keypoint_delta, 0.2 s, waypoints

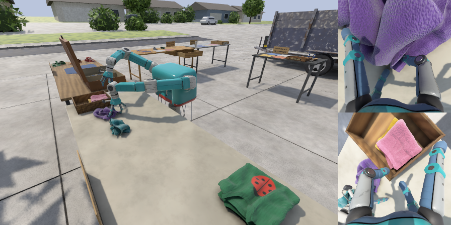R -553 472 1340, -30 93 -22, 77 37 52, 34, tips 0 -24 123, 92 0 112, 0 23 123, -97 0 108. L -422 626 1140, 0 100 0, -90 0 43, 38, tips 0 25 123, 93 0 112, 0 -26 123, -96 0 108. Base. Camera 640, 0 49 87, 100 1 0

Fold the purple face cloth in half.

R500500499503502504496498499t500500500i504500496m500500500r500500500 L500502499496499503504499498t500500500i503500497m500500500r501500501 B500500500
